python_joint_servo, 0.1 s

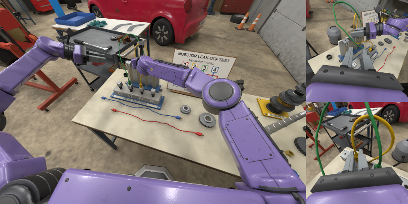R joints 104 -10 66 50 46 31 64, 727 179 225, 82 44 -36, 47 -88 0, 14. L joints 109 70 78 77 132 72 -87, 615 330 288, 44 -80 -41, -88 -48 -1, 26. Torso joints 656. Base. Camera 122 7 585, 61 6 -79, 10 -99 0
right.servo_j([1.812, -0.181, 1.143, 0.869, 0.800, 0.548, 1.113])
right.gripper.move(0.014)
left.servo_j([1.903, 1.214, 1.361, 1.341, 2.310, 1.264, -1.515])
left.gripper.move(0.026)
torso.move(0.656)
base.move(0.000, 0.000, 0.000)

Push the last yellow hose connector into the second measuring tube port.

right.servo_j([1.781, -0.195, 1.134, 0.844, 0.808, 0.536, 1.106])
right.gripper.move(0.000)
left.servo_j([1.898, 1.204, 1.361, 1.325, 2.313, 1.269, -1.522])
